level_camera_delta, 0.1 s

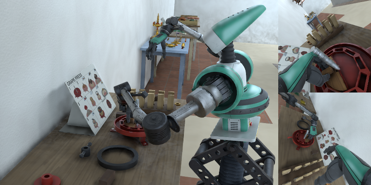R 117 358 1722, -1 100 -1, -80 -2 -60, 90, tips 15 -7 124, 24 96 126, 6 101 125, -10 40 66, -22 39 61. L -26 620 1429, 2 100 3, -14 3 -99, 12, tips 16 -29 124, 24 -56 126, 7 -57 125, -10 -43 56, -22 -42 51. Base. Camera 697, 1 32 95, 100 -4 0

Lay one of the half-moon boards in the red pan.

R474533524498512502479t500513500i500489500m500488500r500500500l500500499 L500500500500500500502t500500500i500498500m500498500r500500500l501501501 B500500500
